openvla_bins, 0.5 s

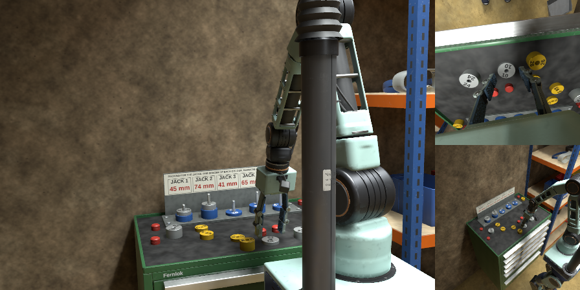R 152 237 1166, -5 95 32, -92 8 -38, 62. Base. Camera 440, -3 -99 -13

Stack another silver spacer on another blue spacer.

130 144 131 128 128 128 115 128 128 128
